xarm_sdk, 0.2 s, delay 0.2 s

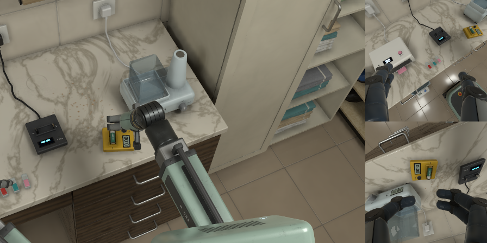R 608 -149 952, 49 2 -87, 25 96 16, 36, tips 0 -28 130, 12 26 130, -12 26 131. L 557 284 1038, 51 -29 -81, -59 -81 -8, 126, tips 0 75 145, 12 -74 147, -12 -74 147. Camera -176 251 2306, 44 -34 -83, -45 -88 12
right.set_servo_cartesian([607.8, -148.6, 951.7, 169.4, 27.8, 160.6])
right.set_gripper_position(246)
right.move_thumb(0.0, -27.6, 129.8)
right.move_index(11.5, 25.9, 130.4)
right.move_middle(-11.5, 26.0, 130.6)
left.set_servo_cartesian([556.6, 284.5, 1037.6, -174.1, -35.4, -39.6])
left.set_gripper_position(850)
left.move_thumb(0.0, 75.2, 145.4)
left.move_index(11.5, -74.1, 146.5)
left.move_middle(-11.5, -74.1, 146.5)

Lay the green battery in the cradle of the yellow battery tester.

finish()
